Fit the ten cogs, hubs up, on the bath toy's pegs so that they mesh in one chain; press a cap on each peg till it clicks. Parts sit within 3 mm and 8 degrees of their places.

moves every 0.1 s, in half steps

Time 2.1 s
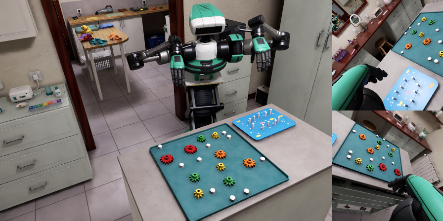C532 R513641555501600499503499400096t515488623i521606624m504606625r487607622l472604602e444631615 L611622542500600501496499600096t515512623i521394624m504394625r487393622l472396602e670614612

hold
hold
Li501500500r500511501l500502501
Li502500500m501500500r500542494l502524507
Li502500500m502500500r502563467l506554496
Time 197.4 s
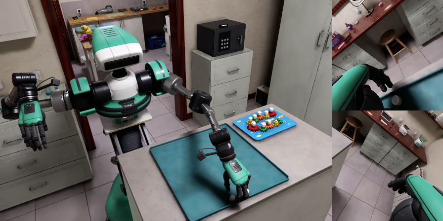C532 R378630427500600500533500405096t515488623i521606624m504606625r487607622l472604602e314631490 L550689398500600501450499586037t515479624i524427626m506428626r490459566l479461560e533649504

L500500500
hold
L499502502
L498508506
L496516509
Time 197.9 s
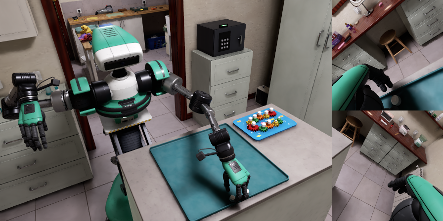C532 R378630427500600500533500405096t515488623i521606624m504606625r487607622l472604602e314631490 L550690398500600500450500586037t515479624i524427626m506428626r490459566l479461560e533649504

L492516514
L490510517
L486502527
L480500535
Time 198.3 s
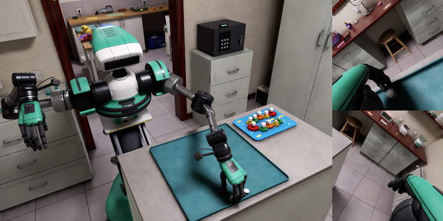C532 R378630427500600500533500405096t515488623i521606624m504606625r487607622l472604602e314631490 L548693402500600500450500586037t515479624i524427626m506428626r490459566l479461560e537652508

L480498535
L485500528500502500500
L495498511
L505494493
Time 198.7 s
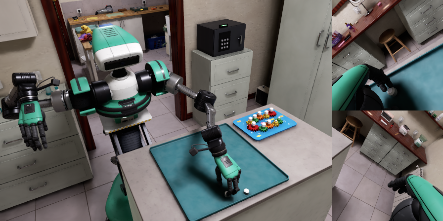C532 R378630427500600500533500405096t515488623i521606624m504606625r487607622l472604602e314631490 L545693408501600500450500587037t515479624i524427626m506428626r490459566l479461560e540654513

L508492481
L509492480
L506494487
hold
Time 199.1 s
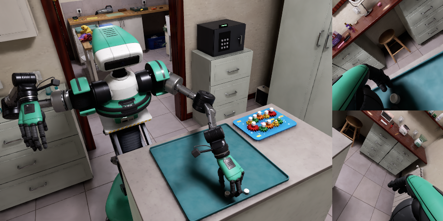C532 R378630427500600500533500405096t515488623i521606624m504606625r487607622l472604602e314631490 L546691404500600500450500587037t515479624i524427626m506428626r490459566l479461560e538653510

hold
hold
L500510500t500497500i500504500m500503500
L500520497t500494500i500506500m500506500
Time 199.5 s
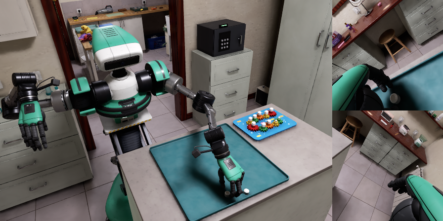C532 R378630427500600500533500405096t515488623i521606624m504606625r487607622l472604602e314631490 L547692404500600500450500587035t515478624i524428626m506428626r490459566l479461560e538653510

L500522497i500506500
L500514500t500495500i500506500m500506500
L500506500t500496500i500506500m500506500
Lt500496500i500506500m500506500
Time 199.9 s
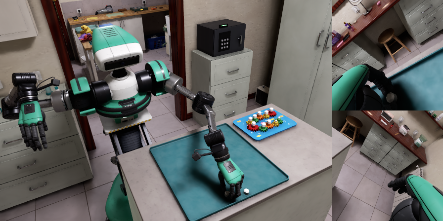C532 R378630427500600500533500405096t515488623i521606624m504606625r487607622l472604602e314631490 L547695404500600500450500587020t515472625i524437626m506436626r490459566l479461560e538654510

Lt500496500i500506500m500506500
Lt500495500i500507500m500506500
Lt500500499i500502500m500503500
Lt500495498i499503498m500502498l500500499
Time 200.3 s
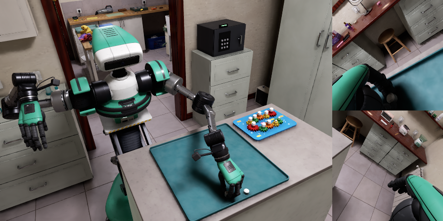C532 R378630427500600500533500405096t515488623i521606624m504606625r487607622l472604602e314631490 L547695404500600500450500587015t515471625i524442626m506441626r490459566l479461560e538654510

Lt501490497i499504498m500503497r500500497l500500497
Li499503499m500502498l501500497
Lt501491498r500500497
L499494502t501492498i499504498m500503499r500500497l501499498
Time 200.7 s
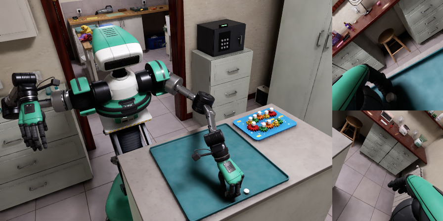C532 R378630427500600500533500405096t515488623i521606624m504606625r487607622l472604602e314631490 L546695404500600500450500587013t515469624i524441626m506441625r491460562l479461557e538654510

L500484503t501493498i499505498l500500498
L505468503m500504499r499500497l500500498e506480502
L510452507500498500500l500500498
L525434523500496500500
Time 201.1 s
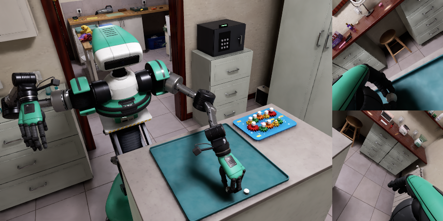C532 R378630427500600500533500405096t515488623i521606624m504606625r487607622l472604602e314631490 L548688405500600500449500586013t515469624i524441625m506441625r490460559l479460554e539651510

L546428542500492500500r500499498l500499498
L571436562500490500500
L588454577502488501500
L598476586502486501500
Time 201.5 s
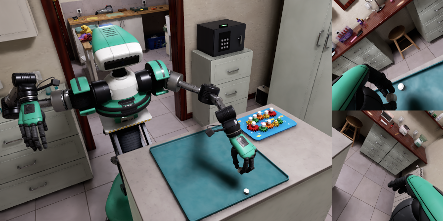C532 R378630427500600500533500405096t515488623i521606624m504606625r487607622l472604602e314631490 L563676418500600500443500582013t515469624i524441625m506441625r490459558l478459552e546647520

L600492590500486500500e542494579
L598500594500486500500e537494583
L597498595502484501500e528494581
L593498597502484501500e522492579
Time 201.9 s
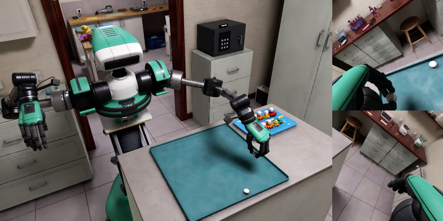C532 R378629427500600500533500405096t515488623i521606624m504606625r487607622l472604602e314631490 L584675438500600500434500575013t515469624i524441625m506441625r490459558l478459552e554646537

L592500599500486500500e519488580
L588500601500486500500
L587500603502486501500
L583500605502484501500
